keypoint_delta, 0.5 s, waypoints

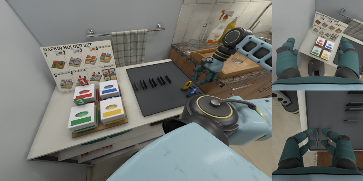R 353 351 382, -23 97 -7, -28 0 96, 20, tips 19 -18 131, 19 18 131, -19 18 131, -19 -18 131. L -284 -105 196, -37 77 52, 77 -6 63, 112, tips 19 66 131, 19 -66 131, -19 -66 131, -19 66 131. Base. Head -41 49. Camera 505, 0 75 66, 100 0 0

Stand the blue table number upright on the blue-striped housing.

R518534502504500496502501505t500499500i500501500r500500500 L499500500502500500501500501 B500500500 E502500
